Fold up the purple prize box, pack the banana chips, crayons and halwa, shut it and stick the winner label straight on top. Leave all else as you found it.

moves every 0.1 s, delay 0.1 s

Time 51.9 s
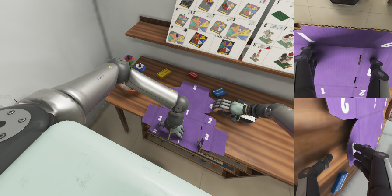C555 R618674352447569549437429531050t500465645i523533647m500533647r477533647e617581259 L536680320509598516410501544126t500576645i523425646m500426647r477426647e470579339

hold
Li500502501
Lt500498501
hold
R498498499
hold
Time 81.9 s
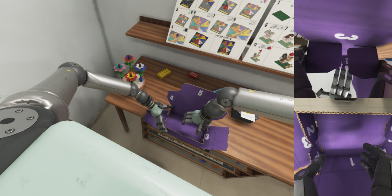C555 R569662320496599517407491535085t500449645i523554647m500551647r477551647e619554265 L535674334574557466542500591126t500591635i523415639m500413638r477410636e425583338

R516476487514480505500t500503500i500497500m500496500r500496500 Li500501501
R518479485515478504500t500502500i500495500 Lt500495503m500506503r500502501
R520480486515479503500t500503500i500495500m500496500r500496500 Li500502501m500507504
R521485494513481503500i500495500 Lt500494503i500503501m500508504r500503501
R521489504512484502500t500501500i500498500 Lt500494503m500509504r500502501
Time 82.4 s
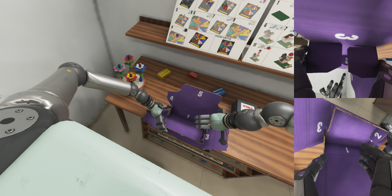C555 R577648314478591537402478497079t500451645i523550647m500547647r477547647e636549236 L535674335574557466542500591126t500589636i523416640m500415639r477411636e424583338

R520494515509488501500t500510500i500494500m500494500r500494500 Lt500494504m500509504r500502501
R520498523507491500500t500501500i500497500m500497500r500497500 L499500500i500505502
R519500527506493499500t500503500i500496500e498499511 Lt500493504i500504502r500506504
R517501525505495499500t500502500i500496500m500498500r500498500 Lm500506503r500507504
R510499515503497499500t500499500i500498500m500501500r500501500 Lt500491505i500504502r500507504
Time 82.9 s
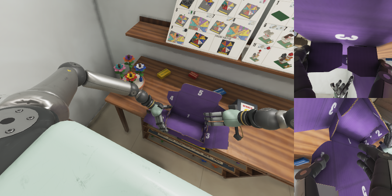C555 R589645324468583545407480471069t500456645i523544647m500543647r477543647e638549230 L535674335574558466542500591126t500588636i523420642m500419641r477414638e424583338

R503500504m500501500 Lt500491505i500502501m500508504r500506503
Rm500501500r500501500 Lt500486508i500508505m500506504r500518509
Lt500485507i500509504m500506503r500521509
Lt500485507i500509504m500506503r500522509
Lt500476509i500509504m500507503r500512505
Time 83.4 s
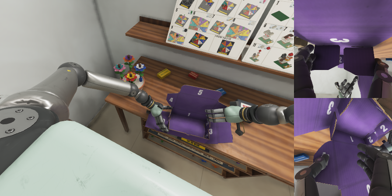C555 R591645327467582546407481469070t500456645i523542647m500543647r477543647e637549231 L535674335574557466542499591126t500580642i523427646m500427646r477421643e424583338

R499500499 Lt500504500i500494499m500495499r500492498
R499500498 Lr500489497
Lt500514495m500493498
Lt500510495
hold
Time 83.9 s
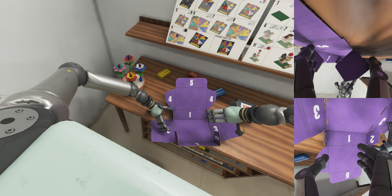C555 R591646326467583546407480469070t500456645i523542647m500543647r477543647e637550230 L535674334574557466542500591126t500576645i523425646m500425646r477425646e424583338

R499499500 Lt500505497
R498499500 Lt500503498
Lt500501499
Lt500499500
Rt500499500i500501500 Li500499499r500499499
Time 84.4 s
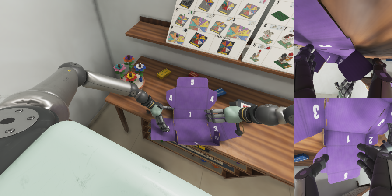C555 R591646327467583546407480469070t500456645i523542647m500543647r477543647e637550231 L535674335574557466542500591126t500582641i523424646m500424645r477425645e425583338

R494504497494504497500t500498500i500503500m500502500r500502500 L497499499t500503498i500495497m500496497r500495497
R486511495486509492500t500499500i500501500m500501500r500501500 L495499499t500507495i500492495m500492495r500492495
R481514496482512489500t500496500i500504500m500504500r500504500 L493499500t500511492i500489493m500489493r500489493
R480515496481513488500t500499500i500501500m500501500r500501500 L492499500t500513490i500489492m500488492r500488492
R483516495481513488500t500496500i500504500m500504500r500504500 L492499500t500511492i500488492m500488492r500487492
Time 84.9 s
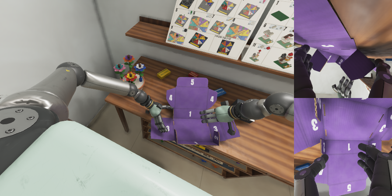C555 R585651325483593531402487485074t500454645i523545647m500545647r477545647e633548243 L533674335574558466542500591126t500588637i523416640m500416640r477416640e423583338

R485517495481513489500t500496500 L493499499t500510492i500487492m500487492r500487492
R488522496486510492500i500503500m500503500r500503500 L493499499t500510492i500487492m500487492r500487492
R492529496493505496500e478515527 L493499499m500491494
R496534496498501498500e486518515 L494499499
R499534498 L494498499
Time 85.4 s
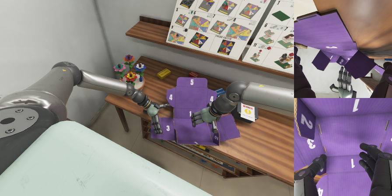C555 R580666322500600508400500504080t500450645i523548647m500548647r477548647e617552267 L529674335574557466542500591126t500602626i523398629m500398629r477398629e420582337

R500532499 L494499499
R501528499 L493500499
R500522499 L493499499
R500519498 L493499499
R500512499 L496499499
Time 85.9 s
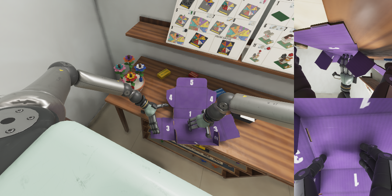C555 R580680322500600509400500503081t500450645i523547646m500548647r477548647e615561269 L526674335574557466542500591126t500602625i523398629m500398629r477398629e418581336

hold
Ri500502502 L501500501
hold
Ri500503503
hold
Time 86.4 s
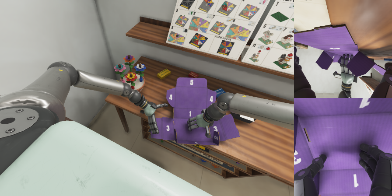C555 R580680323499600508400499503081t500450645i523547645m500548647r477548647e615562270 L525674336574557466542500591126t500602625i523398629m500398629r477398629e418581337

Ri500504503
Ri500504503 L501498499
hold
Ri500505503
hold
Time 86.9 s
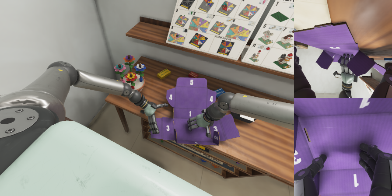C555 R580680323498600508400498503081t500450645i523547646m500548647r477548647e615562270 L525674335574557466542500591126t500602625i523398629m500398629r477398629e418581337

hold
R496510498501506497500t500499500i500506502
R491510497501511497500
R487510497502512497500
R486510497502513497500i500513502
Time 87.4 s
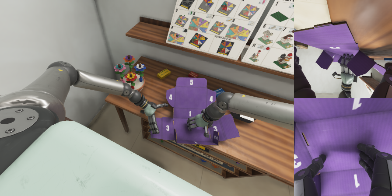C555 R577680323498600507401497514082t500449645i523542647m500548647r477548647e614564270 L525674335574557466542500591126t500602625i523398629m500398629r477398629e417581337

R487510495501513497500i500514501e491508507
R487510495501513497500i500516501
R487510495501512496500i500517501
R487510495501512497500t500501500i500518500
R487510495501512497500i500519500
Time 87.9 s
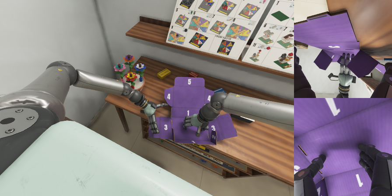C555 R571679322500600507407497535082t500448645i523544647m500548647r477548647e612565272 L525673335574557466542500591126t500602625i523398629m500398629r477398629e417581337

R488510495501512497500i500519500
R493510495501506497500t500502500i500522500 Lt500500499
R499510496500500497500i500524500
R501510497i500525499
Ri500525499
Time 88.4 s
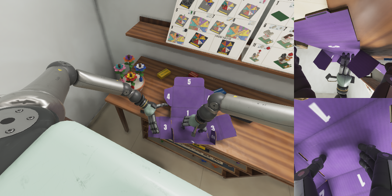C555 R570679321501600508410498543081t500450645i523544646m500548647r477548647e612566272 L525673335574557466542500591126t500602625i523398629m500398629r477398629e417581337

Ri500525499
hold
Ri500525499 L501500499499499501500
Rt500499501i500524498 L504501496495495504500
L507502492491491507500
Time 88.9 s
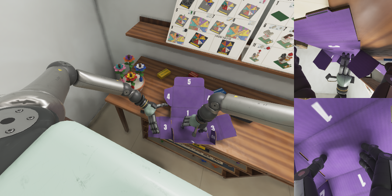C555 R570679321501600508410498543080t500451645i523555647m500548647r477548647e612566271 L526673335574558466541502591126t500602625i523398629m500398629r477398629e417581337

Rt500500501i500503499 L508502490489490509500
Ri500498500 L509501490489490509500
Rt500502500i500489501 L514502491492492508500
Ri500486501 L518504493495496506500
Ri500484502 L518504495501501503500
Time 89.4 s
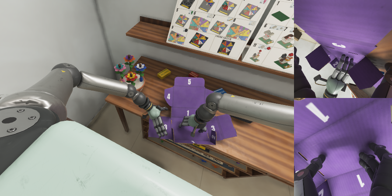C555 R570680321504600508410500543082t500447645i523567645m500547646r477548647e611566273 L531675330571563468523523595126t500602625i523398629m500398629r477398629e420583337

Ri500483502 L518505495508504500500
Rt500505501i500494502m500500501r500498500 L511505493514504499500
Rt500512501i500491503m500496501r500494500 L504504491517501499500e498500499
Rt500519500i500488503m500493501r500491500 L501502488518500498500e493501497
Rr500493500 L502502486518499497500e492505495
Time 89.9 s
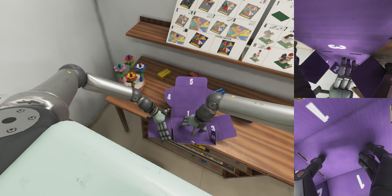C555 R570680321503600508410500543081t500447645i523563645m500546646r477545647e611567272 L537678327570569479526504597126t500602625i523398629m500398629r477398629e425585337

Rt500517500m500494500 L505502487515496496500
Rt500512500m500496500r500501500 L509500491510493496500i500502501m500502502r500502502
Rt500507500i500489502m500498500r500503500 L509497495503493496500t500499501i500501500m500501501r500501501
Rt500504500i500490501m500500501r500504500 L509493498496494495500t500495504i500502502m500503502r500503502
Rt500502500m500502500r500504500 L509491500493496494500t500488509i500504504m500506504r500506504
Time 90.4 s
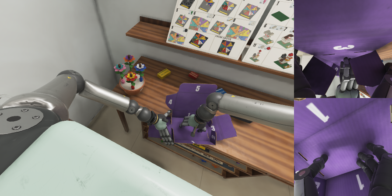C555 R570680321503600508410500543073t500454645i523563646m500544646r477542647e611566272 L539678324575566497515487598126t500602625i523400630m500399630r477398629e422589334

Rt500501500i500491501r500504500 L510491501493496494500t500480513i500509506m500510507r500512508
Rt500500501m500503500 L511490500493496494500t500479513i500510507m500510507r500513509
Rt500500501i500494502m500504501r500503500 L512491499492496494500t500480511i500511506m500510506r500514509
Rt500500501m500505501 L509494498t500484509i500509505m500509505r500514508
L505498498498499499500t500486508i500512505m500511505r500514507
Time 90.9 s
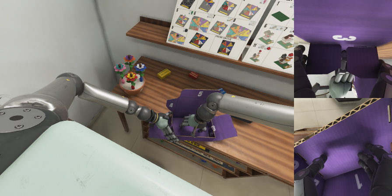C555 R570680321503600508410500543074t500452645i523560645m500544646r477546647e611567272 L543674324582557495507499600126t500585636i523411638m500412638r477408635e421591332

Rt500499500 Lt500493506i500507503m500507503r500510505
Ri500496501r500501500 Lt500499502i500501500m500503501r500504502
Lt500503499i500497498m500500499r500500501
L503499499t500504498i500496498m500498499r500498499
L502499500i500495497
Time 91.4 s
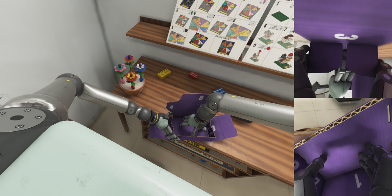C555 R570680321503600508410499543075t500451644i523560645m500544647r477548647e611567272 L543674324582557495506499600126t500587637i523417640m500416640r477412637e420592332

L501499500t500502499m500497498
Rt500500501i500495501 L500498499t500501500i500496498m500498499
Rm500503500 L500498499m500497498
Li500498499
Lt500499501m500498499
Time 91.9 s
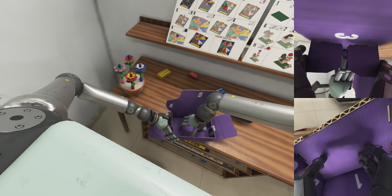C555 R570680321503600508410499543075t500452645i523560645m500545646r477548647e611567272 L543674324582557494507500600126t500592634i523411637m500413638r477410636e420591332

Lm500498499
R502507496
R502495496t500499500m500504500r500501500
R502481496500499499500t500497500i500492501m500505500r500502500 Lr500500501
R504473499502494500500t500495500i500495501m500506500r500504500 Lr500501501
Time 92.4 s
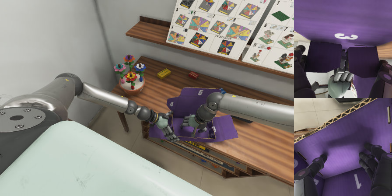C555 R570678320504600507410500543078t500451645i523556646m500547646r477548647e611566272 L543674324582557494507500600126t500593634i523411637m500411637r477410636e419591332

R507475498503488501500t500496500i500496500m500503500r500503500
R509479498503485502500m500502500 Lt500499500
R510481499502484502500t500499500i500498500m500499500r500500499e513482489 Lr500502501
R510482499502483502500r500499500
R510482499502483502500t500501500i500498500
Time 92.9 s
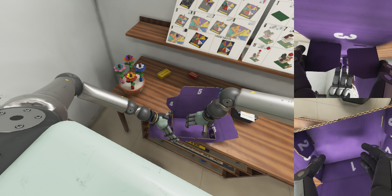C555 R574666320499599512402496520085t500448645i523551646m500551646r477550646e618557267 L542674324582557494507500600126t500593633i523411637m500411637r477409635e419591332

R510483499503483502500m500499500
R512482498503483502500t500502500i500498500m500498500r500498500
R515481498503486505500m500499500r500499500
R519480497502490507500t500507500i500496500m500496500r500496500
R524479495502494510500t500502500m500497500r500497500
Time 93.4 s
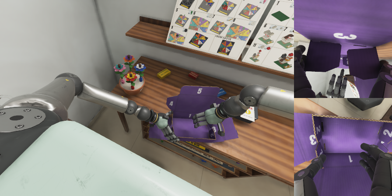C555 R580656319488598515401489490082t500449645i523549646m500549646r477549647e626550257 L542674323582557494507500600126t500593633i523411637m500410636r477408635e419591332

R527478495502497513500t500503500i500494500m500495500r500495500
R531481495502499514500t500502500m500495500r500495500e518495466
R534485495503500513500i500495500m500495500r500495500e514498469
R541489496505502514500t500503500i500496500m500496500r500496500e513504467
R545495496506504514500t500503500i500495500m500495500r500495500e510508470
